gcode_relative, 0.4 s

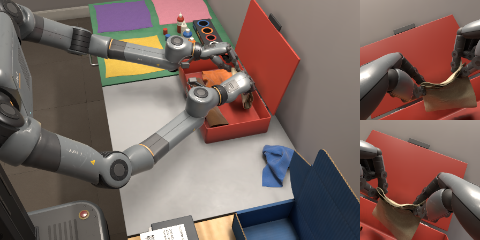R 788 19 136, 64 35 -68, 73 -2 68, 0, tips 16 37 124, 24 52 125, 6 45 63, -14 43 56. L 789 119 134, 62 -39 -68, -74 2 -68, 0, tips 14 -38 124, 24 -51 125, 6 -45 64, -14 -43 57. Base. Camera 300 -844 971, 20 67 -72, 96 -28 1

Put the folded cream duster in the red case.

T1 G91 G1 X7.5 Y0.3 Z-5.5 A0.3 B1.0 C1.3 S0.0
T2 G91 G1 X6.1 Y-0.1 Z-7.5 A0.0 B0.5 C1.0 S0.2
